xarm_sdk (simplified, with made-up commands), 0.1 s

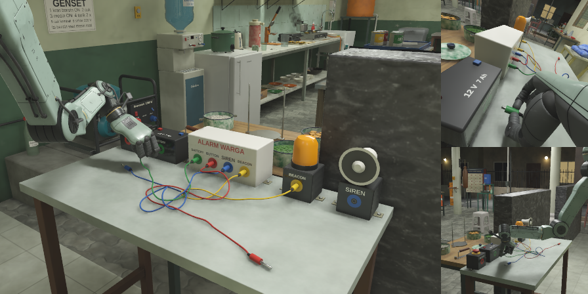R 602 174 36, 29 -2 -96, -7 -100 0, 0, tips 23 42 128, 25 67 130, 8 54 75, -14 52 68. Base. Camera -248 -730 524, 76 54 -35, 58 -82 0
arm.set_servo_cartesian([602.3, 173.5, 35.9, 179.9, -17.1, -4.0])
arm.set_gripper_position(0)
arm.move_thumb(23.2, 42.4, 127.9)
arm.move_index(24.8, 67.2, 129.9)
arm.move_middle(8.3, 54.2, 75.3)
arm.move_ring(-14.1, 51.9, 67.5)
base.move(0.0, 0.0, 0.0)

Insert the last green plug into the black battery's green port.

arm.set_servo_cartesian([604.6, 173.7, 35.7, 180.0, -17.2, -4.0])
arm.set_gripper_position(1)
arm.move_thumb(25.2, 57.4, 119.4)
arm.move_index(27.8, 53.2, 122.4)
arm.move_middle(8.3, 54.7, 73.3)
arm.move_ring(-14.1, 52.8, 65.1)
base.move(0.1, 0.0, 0.0)
